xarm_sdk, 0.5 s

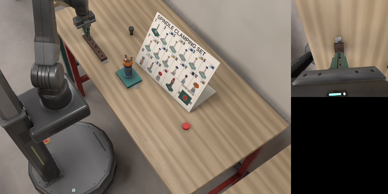R 385 301 902, 0 -1 -100, 100 -1 0, 7. Base. Camera -72 -977 2249, 30 46 -83, 83 -55 0
arm.set_servo_cartesian([384.9, 301.0, 901.7, -179.8, 0.3, 89.5])
arm.set_gripper_position(57)
base.move(0.0, 0.0, 0.0)

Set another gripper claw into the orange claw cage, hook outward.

arm.set_servo_cartesian([391.4, 267.5, 945.4, -180.0, 0.1, 98.5])
arm.set_gripper_position(2)
base.move(0.0, 0.1, 0.0)
